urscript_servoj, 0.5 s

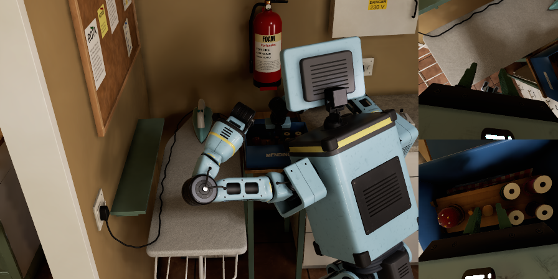R joints 133 19 -102 102 88 -89 116, 510 -77 979, 25 -18 -95, -57 -82 1, 33. L joints 157 76 -78 137 -71 111 -103, 333 337 1164, 41 11 -90, 26 -96 0, 50. Torso joints 401. Base. Camera -845 1128 2095, 73 -45 -52, -55 -83 -6
servoj([2.3289, 0.3396, -1.7732, 1.7875, 1.5296, -1.5560, 2.0264]) # right
rq_move(178) # right
servoj([2.7341, 1.3238, -1.3658, 2.3907, -1.2336, 1.9296, -1.7891]) # left
rq_move(140) # left
set_torso([0.401])
set_base([0.000, 0.000, 0.0000])

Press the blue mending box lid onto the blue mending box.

servoj([2.3935, 0.3699, -1.7022, 1.6690, 1.6092, -1.6377, 1.8665]) # right
rq_move(170) # right
servoj([2.7327, 1.3228, -1.3668, 2.3899, -1.2353, 1.9287, -1.7894]) # left
set_base([0.000, 0.000, 0.0002])
